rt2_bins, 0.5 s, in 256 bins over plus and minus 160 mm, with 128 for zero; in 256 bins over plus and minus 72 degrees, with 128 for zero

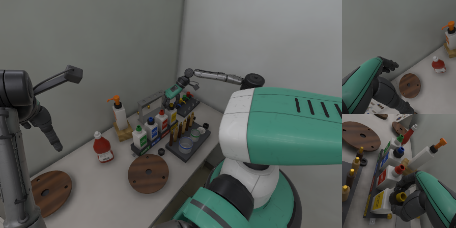R 542 -214 179, 0 0 -100, 33 95 0, 30, tips 14 24 124, 25 68 125, 6 70 125, -10 43 56, -22 42 51. L 481 352 472, 0 -1 -100, -100 0 0, 96, tips 15 12 123, 21 -106 124, 4 -106 125, -13 -107 122, -28 -104 102. Base. Camera 97 348 800, 45 -57 -69, -74 -67 7

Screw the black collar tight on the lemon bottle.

0 129 128 128 128 128 127 214 129 129 128 127 127 127 128 128 128 128 128 128 128 128 128 128 128 128 128 128 128 0 128 128 128 128 128 128 128 128 128 128 128 128 128 128 128 128 128 128
